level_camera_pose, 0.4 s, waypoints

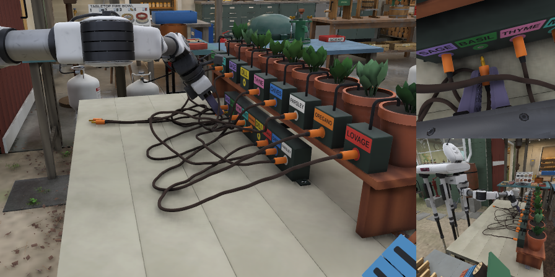R 28 345 1130, 52 84 14, 26 1 -97, 12. Base. Camera 388, 0 36 93, 100 0 0
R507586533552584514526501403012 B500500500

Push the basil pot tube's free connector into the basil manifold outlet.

R509587533553584513524500403000
